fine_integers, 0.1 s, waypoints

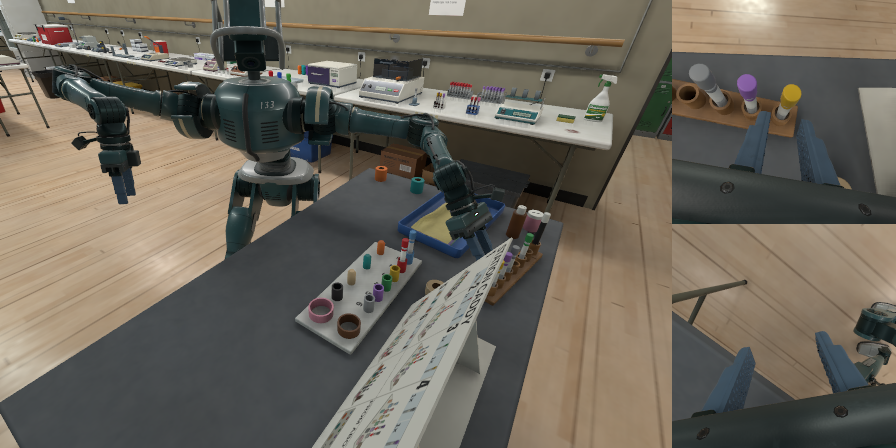R 427 -243 913, 18 0 -98, -92 -35 -17, 60. L 485 667 838, 43 48 -77, 74 -68 -1, 27. Base. Camera 1140 371 1333, -83 -8 -55, -10 99 1
42748,-24310,91337,-24890,17274,-2184,6015,48474,66726,83849,-24847,-10847,-8991,2745,0,0,0

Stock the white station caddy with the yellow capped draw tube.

42768,-24266,91364,-24824,17392,-2210,6015,48707,66970,83630,-24836,-10855,-8998,2745,1,0,0
